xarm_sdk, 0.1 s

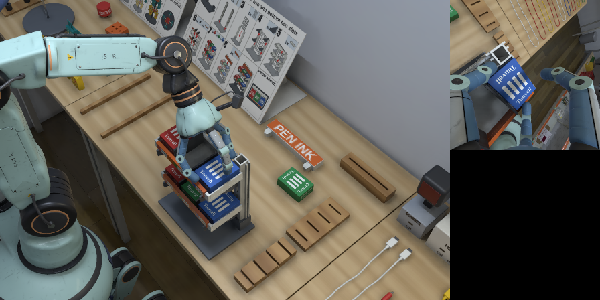R 271 -240 1149, -3 -62 -79, -89 -35 31, 82, tips 0 -57 147, 32 18 145, -45 30 147. Base. Camera -137 -778 2062, 38 48 -79, 77 -63 -1
arm.set_servo_cartesian([271.5, -239.7, 1149.3, 158.6, -32.3, -56.7])
arm.set_gripper_position(493)
arm.move_thumb(0.0, -57.1, 146.9)
arm.move_index(31.6, 18.2, 145.4)
arm.move_middle(-45.2, 29.8, 147.1)
base.move(0.0, 0.0, 0.0)

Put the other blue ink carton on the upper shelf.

arm.set_servo_cartesian([271.6, -240.8, 1151.5, 158.6, -32.3, -56.7])
arm.set_gripper_position(651)
arm.move_thumb(0.0, -64.0, 146.3)
arm.move_index(51.0, 29.3, 146.2)
arm.move_middle(-53.2, 31.5, 146.5)
base.move(-0.1, 0.1, 0.0)
